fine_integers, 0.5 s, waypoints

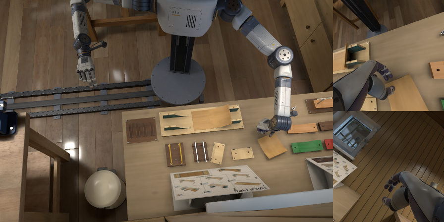R 538 -381 332, 73 29 -62, 57 22 79, 22, tips 15 28 124, 24 65 125, 6 65 125, -10 40 66, -22 39 59. L 571 530 62, 33 31 -89, 69 56 46, 22, tips 15 -28 124, 24 -65 126, 6 -65 125, -10 -40 66, -21 -40 59. Base. Camera 1064 22 1528, -35 -4 -94, -13 99 1
53787,-38068,33197,13798,20292,9939,2199,1514,2806,12413,2394,6510,12522,595,6500,12526,-968,4007,6555,-2152,3882,5923,57081,53014,6173,12316,26210,6499,2163,1516,-2835,12429,2389,-6497,12561,592,-6499,12513,-994,-3994,6607,-2102,-3952,5944,0,0,0

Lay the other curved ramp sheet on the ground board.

53804,-38098,33169,13807,20290,9938,2205,1474,2804,12418,2392,6513,12520,593,6498,12530,-971,4016,6565,-2104,3913,5932,57246,53606,5619,14121,24731,5965,2123,1514,-2859,12429,2387,-6501,12559,590,-6503,12510,-997,-3994,6603,-2073,-3955,5960,-2,1,2
